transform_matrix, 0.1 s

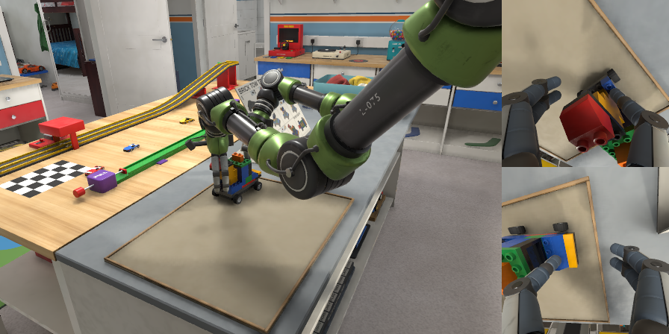R 669 -213 80, 1 13 -99, -2 -99 -13, 72, tips 0 -45 146, 12 44 146, -12 44 147. L 670 -34 80, -4 4 -100, 69 -73 -6, 72, tips 0 45 145, 12 -43 146, -12 -44 146. Base. Camera 67 653 533, 53 -74 -41, -82 -58 -3
right matrix: 1.000 -0.023 0.013 0.669 -0.024 -0.991 0.128 -0.213 0.010 -0.128 -0.992 0.080; gripper: 0.072; thumb: 0.000 -0.045 0.146; index: 0.012 0.044 0.146; middle: -0.012 0.044 0.147
left matrix: 0.727 0.685 -0.039 0.670 0.686 -0.726 0.042 -0.034 0.001 -0.057 -0.998 0.080; gripper: 0.072; thumb: 0.000 0.045 0.145; index: 0.012 -0.043 0.146; middle: -0.012 -0.044 0.146
base: 0.000 0.000 0.000

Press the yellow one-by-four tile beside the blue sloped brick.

right matrix: 1.000 -0.023 -0.003 0.669 -0.023 -0.998 -0.059 -0.221 -0.002 0.059 -0.998 0.085; thumb: 0.000 -0.045 0.145; index: 0.012 0.044 0.147
left matrix: 0.726 0.686 -0.049 0.669 0.688 -0.724 0.054 -0.033 0.001 -0.073 -0.997 0.076; gripper: 0.073; thumb: 0.000 0.047 0.146; index: 0.012 -0.044 0.146
